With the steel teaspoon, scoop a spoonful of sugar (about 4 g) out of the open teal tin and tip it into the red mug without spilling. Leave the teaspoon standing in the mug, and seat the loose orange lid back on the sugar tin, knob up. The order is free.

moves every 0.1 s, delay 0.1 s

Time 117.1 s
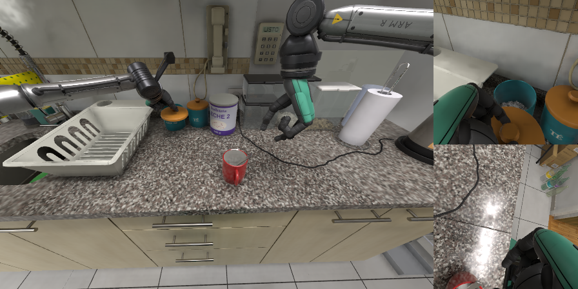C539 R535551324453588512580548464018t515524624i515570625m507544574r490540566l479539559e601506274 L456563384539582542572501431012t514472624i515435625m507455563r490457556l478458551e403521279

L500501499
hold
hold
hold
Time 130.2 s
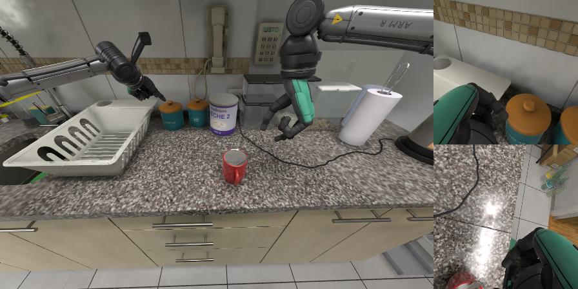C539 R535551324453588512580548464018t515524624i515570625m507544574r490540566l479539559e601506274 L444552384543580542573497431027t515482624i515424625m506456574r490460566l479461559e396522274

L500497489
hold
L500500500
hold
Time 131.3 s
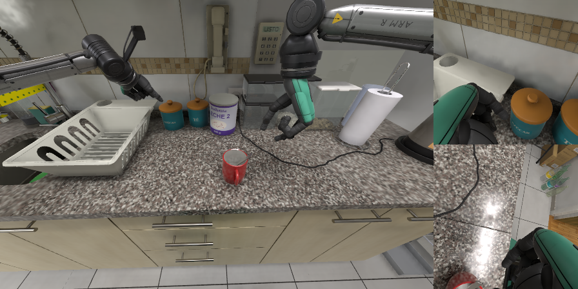C539 R535551324453588512580548464018t515524624i515570625m507544574r490540566l479539559e601506274 L444549378543580541572496431028t515483624i515424625m506456574r490460566l479461559e393521271

done
